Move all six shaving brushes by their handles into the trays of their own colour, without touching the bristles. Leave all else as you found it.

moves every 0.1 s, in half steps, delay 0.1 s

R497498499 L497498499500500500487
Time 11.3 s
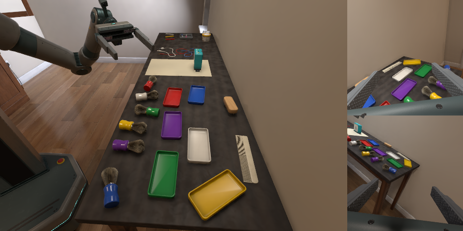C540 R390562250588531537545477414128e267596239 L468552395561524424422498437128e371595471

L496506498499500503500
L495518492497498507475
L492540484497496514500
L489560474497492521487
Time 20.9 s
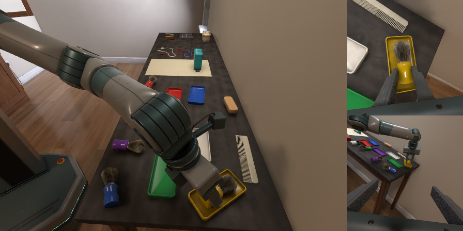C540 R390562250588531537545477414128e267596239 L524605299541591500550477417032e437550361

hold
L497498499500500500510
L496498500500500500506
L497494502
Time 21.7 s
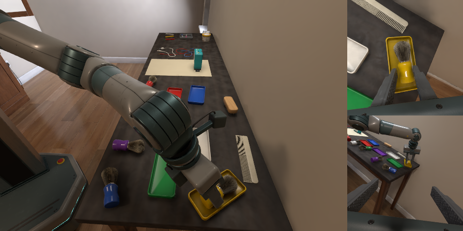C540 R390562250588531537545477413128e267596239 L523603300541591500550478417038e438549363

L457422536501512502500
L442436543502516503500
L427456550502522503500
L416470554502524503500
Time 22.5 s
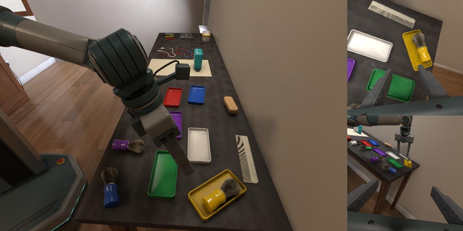C540 R390562250588531537545477414128e267596239 L502587315539592493531480407063e442554395

L379500575501534506500
L377500574503534508500
L377504574503534508500
L380508572503536508500
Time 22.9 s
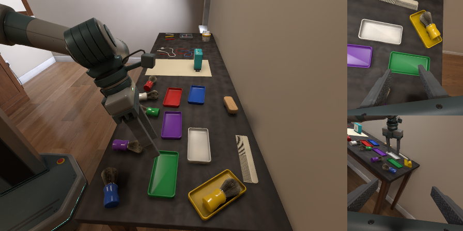C540 R390562250588531537545477414128e267596239 L485588325536592487515481403063e441556411

L386516571501534506500
L396520564503532505500e479478598
L416522550503524505500
L438520536502518503500
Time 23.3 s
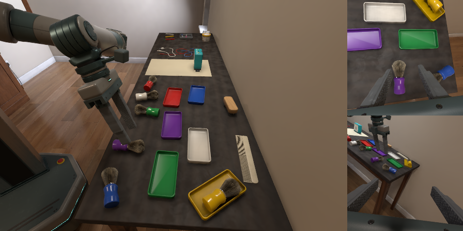C540 R390562250588531537545477414128e267595239 L465590338531593481495482402063e437552432

L463514520500510504500
hold
hold
hold
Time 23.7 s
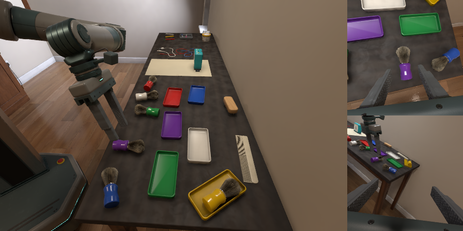C540 R390562250588531537545477414128e267595239 L459593341528594480490482402063e436551436

hold
L497508499500502500490
L496520498
L497536495
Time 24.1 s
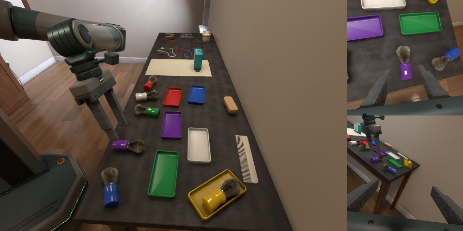C540 R390562250588531537545477414128e267595239 L459593341527594480489482402053e436551437

L496548490
L496554490
L496554490
L496542493
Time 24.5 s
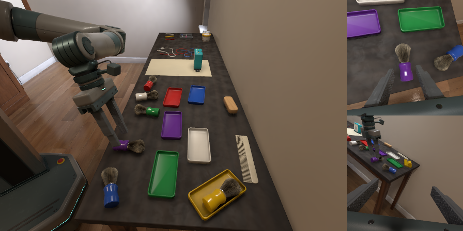C540 R390562250588531537545477414128e267595239 L459601340527594480489482402053e435555436

L497528495
L496514498
hold
hold
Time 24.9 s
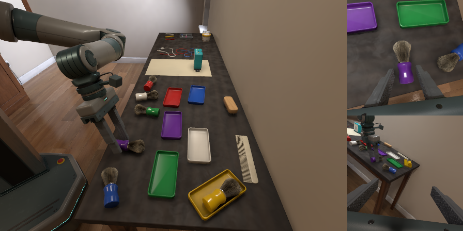C540 R390562250588531537545477414128e267595239 L459607339527594480489482402053e434557436

hold
L497496499500498500460
L497496499500498500460
L497496499500500500460
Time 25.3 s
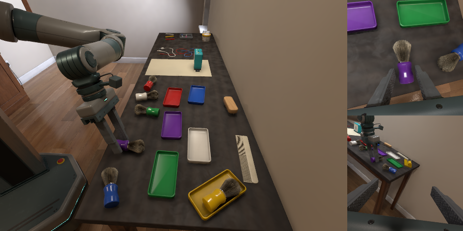C540 R390562250588531537545477414128e267595239 L459607339527594480489482402032e434557436

L498498501500500500490
L498494501500500500490
L499482503500500500490
L499466506500498500500
L499446510499490498500
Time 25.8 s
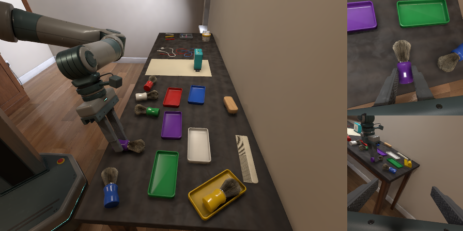C540 R390562250588531537545477414128e267595239 L459606339527594480489482402032e434556436

L500432512497480499500
L504432514497468499500
L511440514498460501500
L518454517498454501500
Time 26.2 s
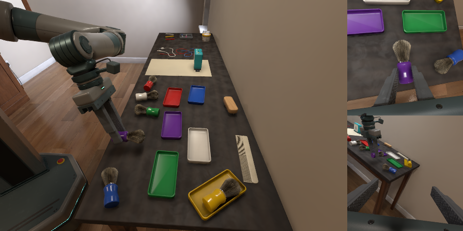C540 R390562250588531537545477414128e267595239 L460596341530594482501481402032e436554435

L525462517498452501500
L532470520499452498500
L534474521501452497500e512488478
L537480522501452497500e513478480
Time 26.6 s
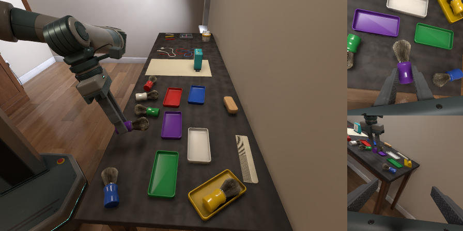C540 R390562250588531537545477413128e267595239 L464590344532594489524480405032e437553432

L540486522502452499500e514472482
L541490521502452499500e513474480
L543494520502452499500e514474477
L543494520502452496500e513476475
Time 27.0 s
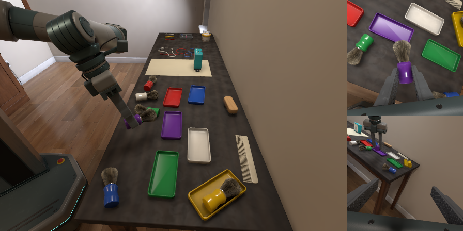C540 R390562250588531537545477413128e267595239 L471588348535594500552481417032e439548428

L543496520502452496500e513476475
L541498521502452496500e511478476
L541500521502452499500e511476476
L541502521502452499500e510480475
